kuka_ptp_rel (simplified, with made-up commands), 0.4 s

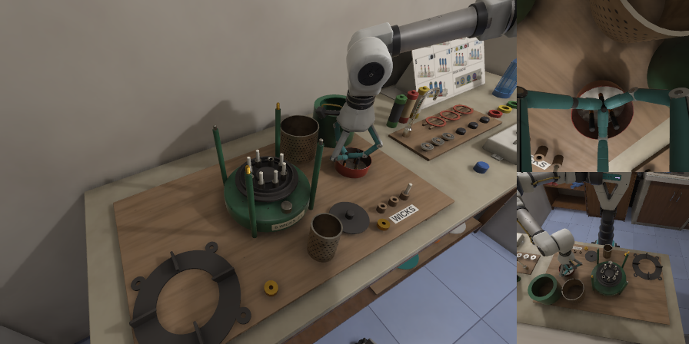R joints 103 43 -111 96 -93 77 -54, 552 -188 832, 7 -11 -99, 30 -94 13, 3, tips 0 -7 167, 7 5 168, -6 4 167. Torso joints 304. Camera 182 271 1322, 65 -32 -69, -48 -88 -5

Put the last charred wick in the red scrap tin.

PTP_REL {A1 0.65, A2 0.03, A3 -0.89, A4 0.08, A5 0.48, A6 -0.71, A7 -1.67}
GRIP(7.3)
SET_thumb({thumb_x 0.0, thumb_y -8.1, thumb_z 2.3})
SET_index({index_x 12.5, index_y 8.3, index_z 7.7})
SET_middle({middle_x -10.1, middle_y 5.1, middle_z 5.2})
